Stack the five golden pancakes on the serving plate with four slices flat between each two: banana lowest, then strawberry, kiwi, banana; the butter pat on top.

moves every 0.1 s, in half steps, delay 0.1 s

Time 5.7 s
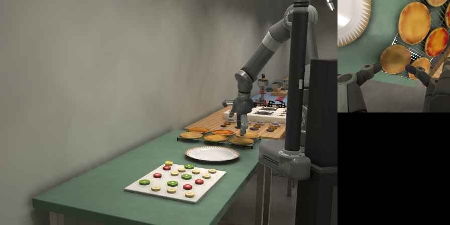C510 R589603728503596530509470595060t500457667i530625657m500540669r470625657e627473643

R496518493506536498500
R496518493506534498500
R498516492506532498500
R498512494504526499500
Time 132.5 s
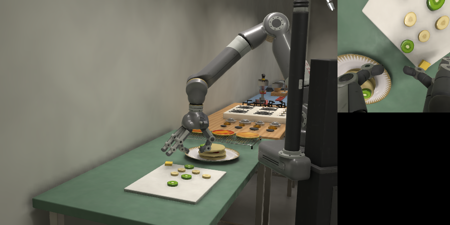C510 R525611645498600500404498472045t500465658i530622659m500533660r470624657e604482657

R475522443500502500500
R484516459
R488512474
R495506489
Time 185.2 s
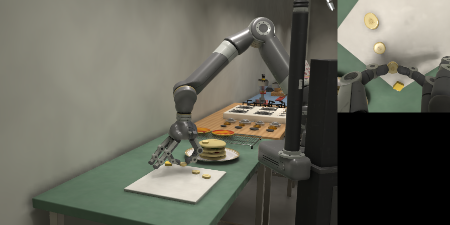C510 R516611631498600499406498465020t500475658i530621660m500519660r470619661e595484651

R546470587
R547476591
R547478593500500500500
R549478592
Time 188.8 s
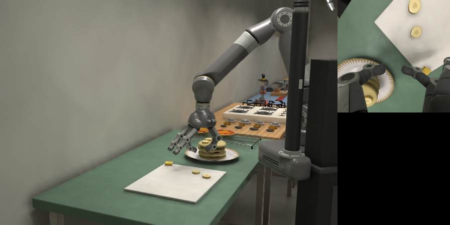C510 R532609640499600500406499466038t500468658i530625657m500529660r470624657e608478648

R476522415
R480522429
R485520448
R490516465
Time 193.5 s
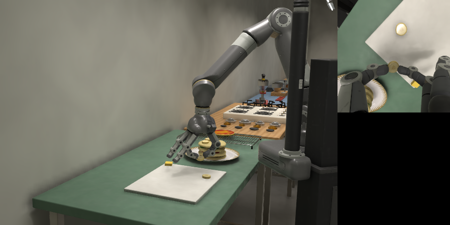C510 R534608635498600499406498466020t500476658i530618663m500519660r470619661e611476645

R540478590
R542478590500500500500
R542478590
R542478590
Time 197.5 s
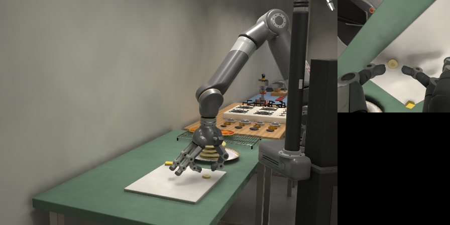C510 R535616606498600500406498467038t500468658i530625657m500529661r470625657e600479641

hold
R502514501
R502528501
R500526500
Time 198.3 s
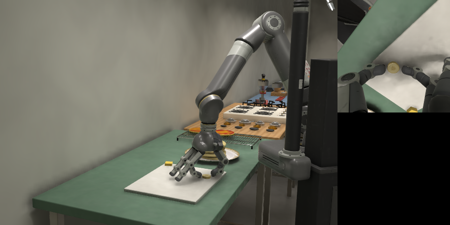C510 R535621606498600499406498467038t500468658i530625657m500529661r470625657e596481642

Rt500509500m500491499
Rt500501500i500499501m500498499
Rt500501500i500497503m500498499r500497502
Rt500503500i500501500m500495500r500500499
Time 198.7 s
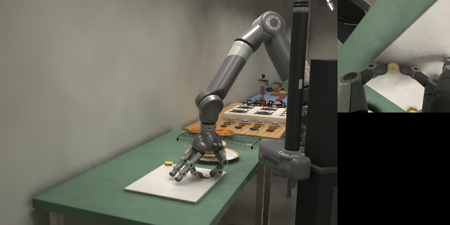C510 R535621606498600499406498467031t500471658i530624658m500526660r470623659e596481642

Rt500509500i500501499m500495500r500501499
Rt500504500i500501499
Rt500504499m500495500
Rt500503500
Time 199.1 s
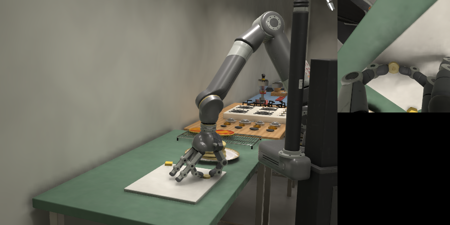C510 R535621606498600499406498467022t500476658i530623658m500521661r470625657e596481642

hold
Rt500500499m500498499
Rt500500499i500500499m500497499r500497502
Rt500501499i500499501r500496504
Rr500496504
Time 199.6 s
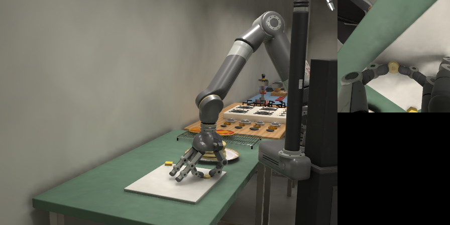C510 R535621606498600499406498467022t500476658i530621661m500521661r470623659e596481642

Ri500501499r500496503
Rm500497499r500499501
Rr500500499
Ri500498501r500499501
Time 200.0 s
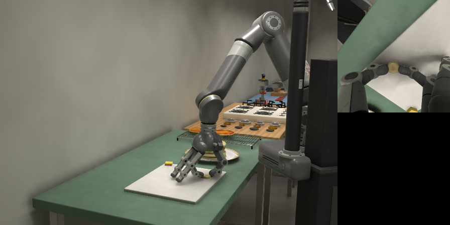C510 R535621606498600499406498467022t500476658i530621660m500521661r470620661e596481642

R500500500i500497502
R500498500t500501499
R500496500r500499500
R500496500r500501499
R500494500r500501499
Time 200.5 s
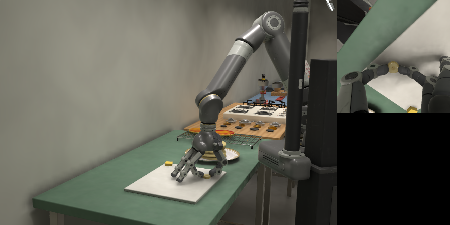C510 R535621606498600499406498467021t500476658i530618662m500520661r470618663e596481642

R500492500i500501500
R502486501
R501478504
R505468517i500502498
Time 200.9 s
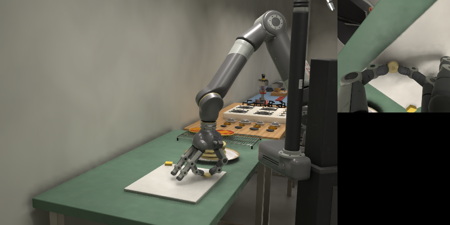C510 R535617606498600499406498467021t500476658i530620661m500520660r470619661e599480642

R512460542i500502498m500498499
R519462567
R526470584500498500500
R527476594
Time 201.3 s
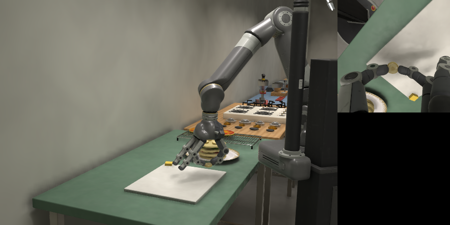C510 R539609620498600499406497466021t500476658i530618662m500520660r470619661e612475640

R528480598
R528480598
R528480598500500500500
R529480596
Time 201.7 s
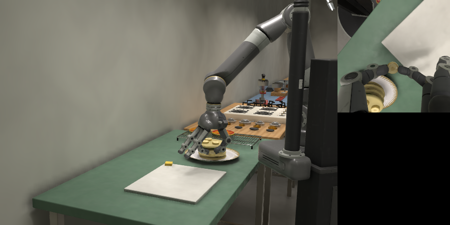C510 R545605642497600499406497466021t500476658i530618663m500520660r470619661e622472636

R530480598
R528480598502498499500
R527480596
R527480596
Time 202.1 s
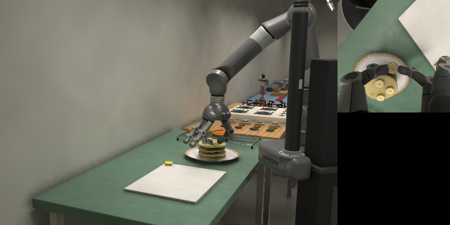C510 R550601661497600499406497465021t500476658i530618663m500520660r470619661e626472635

R528482598500498500500
R526490592
R523500579
R515514554
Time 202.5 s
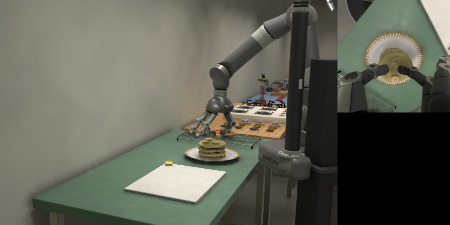C510 R556598682496600498407496464021t500476658i530618663m500520660r470619661e627472641

R507532525
R502534506
R499526498
R501514498i500505496m500499499r500501499
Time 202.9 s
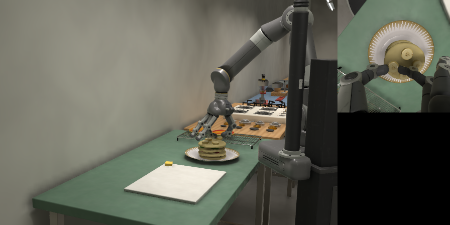C510 R557604687497600498407496464021t500476658i530618663m500520660r470619661e625474648

Rt500497500m500503500r500503498
R500498500t500494500i500505496m500508500r500505496
Rt500493500i500504496m500509500
Rr500502498
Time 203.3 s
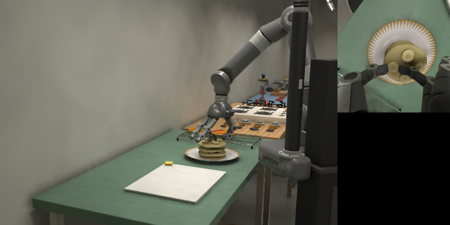C510 R557605687497600499407497464029t500472658i530622659m500525660r470624658e625474648

hold
hold
R501486502502498501500t500496500m500504500
R501474510503496503500t500492506m500511509
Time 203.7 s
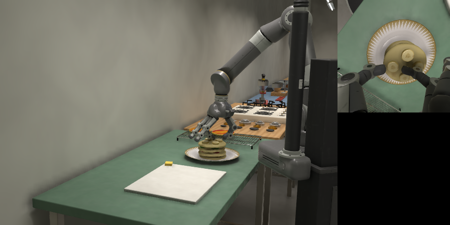C510 R557604687496600499407496464038t500468658i530624657m500530660r470625657e626474647

R500468535507494509500t500490508
R498472567508492512500
R499486592508490512500
R499498604510490512500e512514557
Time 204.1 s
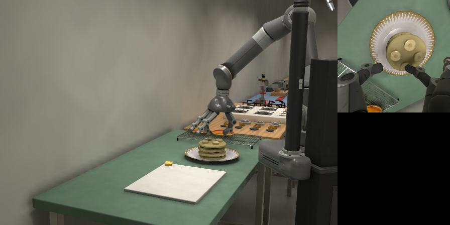C510 R557598698490599503409492459058t500459665i530624657m500540669r470625657e628473647

R500506608510490512500t500499501e514518565
R500506608508490514500t500500499
R497506607508492514500
R498506609510492514500t500499500
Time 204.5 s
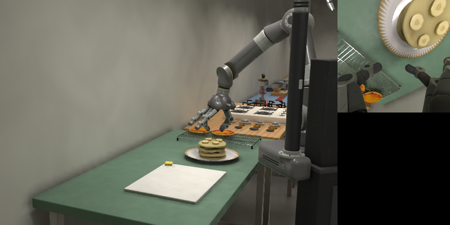C510 R556599722480598508414486451059t500458667i530624657m500540669r470625657e631478662

R500506608510492514500t500499501
R499506606508492514500
R498506609508492514500
R498506609508492514500
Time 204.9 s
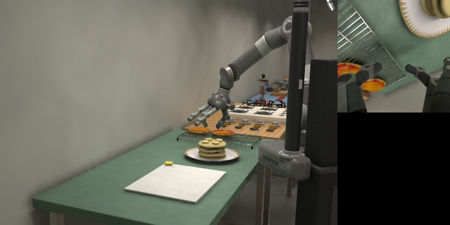C510 R555601749468594512420479444060t500457667i530624657m500540669r470625657e635487678

R497506607506492515500
R497506607506492515500
R498506609506494515500
R497506607507494517500
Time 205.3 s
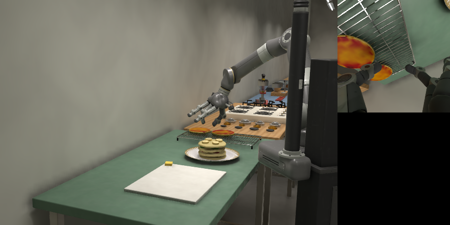C510 R554602771459590512425474439060t500457667i530624657m500540669r470625657e640500695

R499510604506494515500
R499512600506494515500
R498518586506494513500
R498522571505496511500
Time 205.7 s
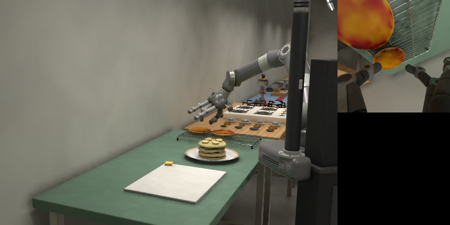C510 R553604794448585513432468434060t500457667i530624657m500540669r470625657e642517708

R497520549503498510500
R498516530
R499508513503500503500
R499502502
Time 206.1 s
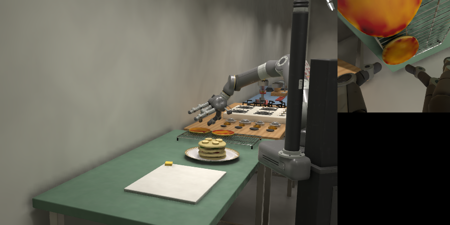C510 R553608803444582513435466433060t500457667i530624657m500540669r470625657e641526713

hold
hold
R498508501
R498520499
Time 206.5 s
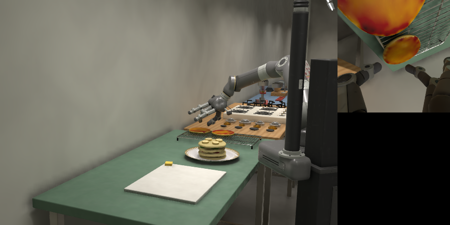C510 R552609803443581514435466432060t500457667i530624657m500540669r470625657e641526713

R497536497
R496544495
R493534491
R488518489
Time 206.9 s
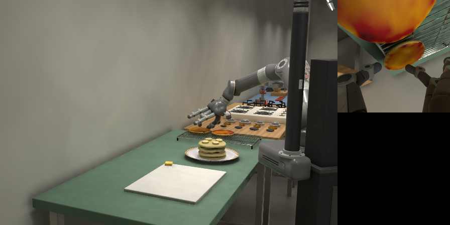C510 R552616803443581513435466432060t500457667i530624657m500540669r470625657e641529714

R488506487
R488502489t500503497m500497496
Rt500503499i500499501m500498499r500499501
R498498499t500503499i500495505m500497500r500494505
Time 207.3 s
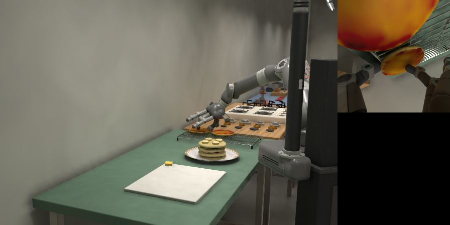C510 R549618800443581514435466432057t500458666i530624657m500538667r470625657e641528714

R499498502t500502499i500493506m500498500r500493506
R497500505t500500498i500501499m500498495r500502499
R497502505t500503493m500498493
Rm500498494
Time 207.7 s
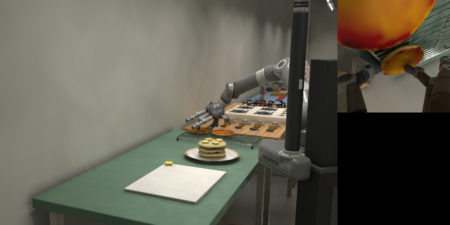C510 R549618801443581514435466432051t500461663i530622659m500535663r470622659e640529714

R501498502t500503495m500497497
R501494502t500506498m500496499
R500494500t500508500m500495500
R499494498t500509501m500495500
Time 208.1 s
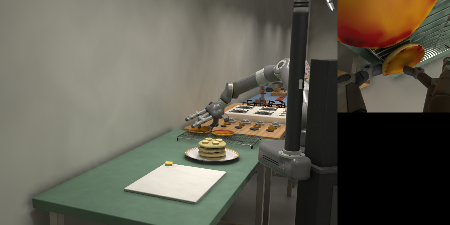C510 R549617801443581514435466432043t500466657i530624657m500532660r470624657e640529714

R499496498t500499502m500495500
R498496499t500494501m500495500
R497496497m500495500
R497498497m500495500
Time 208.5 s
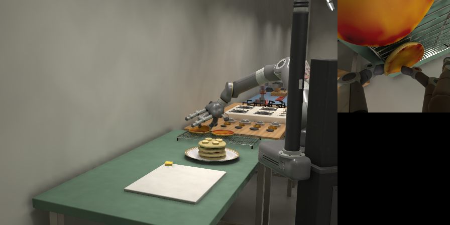C510 R548616801443581514435466432036t500466659i530624657m500526660r470624657e640528714

R497498497m500495500
Rt500499500m500495500
R498500499m500495500
R498500499m500495500
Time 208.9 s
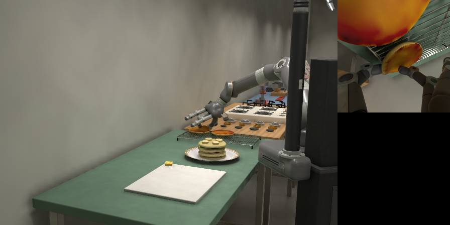C510 R548616800443581514435466432033t500463659i530624657m500519660r470624657e640528714

Rm500495500
R499498498t500501499m500499499
Rt500503497i500496503m500498498r500496504
Rt500502499i500501500m500497500r500501500
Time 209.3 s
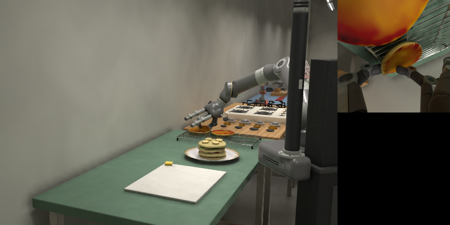C510 R547616800443581514435466432029t500463659i530623658m500515659r470624657e640528714

Rt500501500i500499501m500497499r500498501
Ri500496504r500497502
Rt500501500i500493506m500498499r500496503
Rt500506499i500502498m500500501r500506495
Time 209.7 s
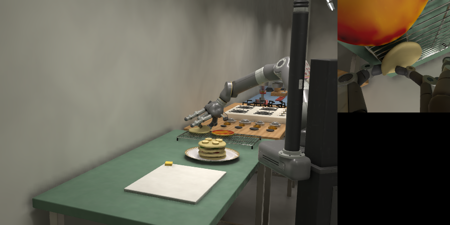C510 R547616800443581514435466432025t500464659i530621660m500513659r470617663e640528714

Rt500510499
hold
Rt500508500
Rt500514500i500501499
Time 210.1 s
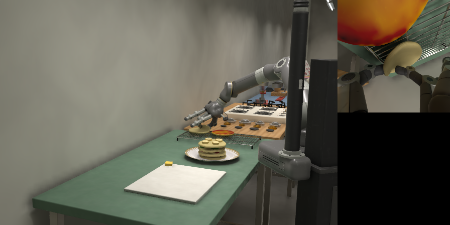C510 R547616800443581514435466432017t500472658i530624658m500513660r470624658e640528714

Rt500502499i500499501m500497499r500499500
Rt500503499i500501500m500500501r500500499
Rt500505499
Rt500505500m500501500
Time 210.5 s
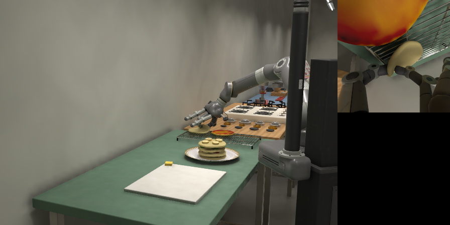C510 R547616800443581514435466432010t500479658i530625657m500512660r470620661e640528714

Rt500506500
Rt500501500m500497499r500505496
Rt500500499i500498502m500496499r500502498
Rt500500499i500496504m500495499r500499500
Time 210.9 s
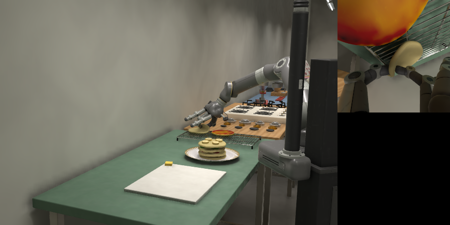C510 R547616800443581514435466432006t500482658i530623658m500511660r470620661e640528714

Rt500501499i500495504r500498502
Ri500496503
Ri500496503r500502499
Ri500496503
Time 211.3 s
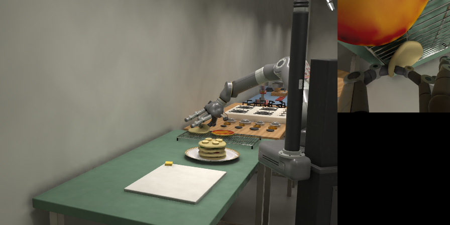C510 R547616800443581514435466432004t500482658i530618663m500509660r470617664e640528714

Rm500499500r500502498
R497492497t500501500i500499500
R495482495i500502498r500501499
R493474491i500504497
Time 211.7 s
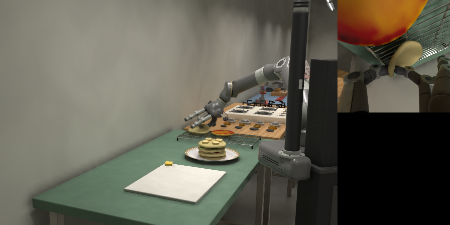C510 R547614800443581514435466432004t500482658i530615664m500510660r470618662e639526713

R491470490i500504497r500501499
R488464487i500504497r500502498
R482456482
R479448477r500502498
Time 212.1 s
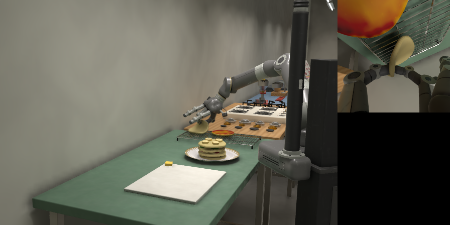C510 R545608797443581514435466432004t500482658i530619661m500510660r470619661e639521710

R474440476i500502499r500502499
R474436474
R477434477
R482434480r500501499
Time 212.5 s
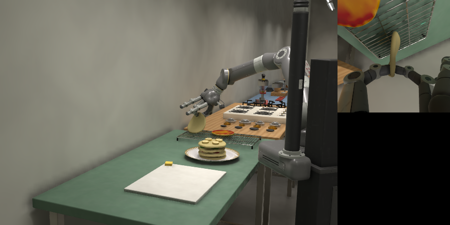C510 R539592791443581514435466432004t500482658i530622659m500510660r470622660e636513705

R485436484i500501499
R488452489
R492470494
R498486499
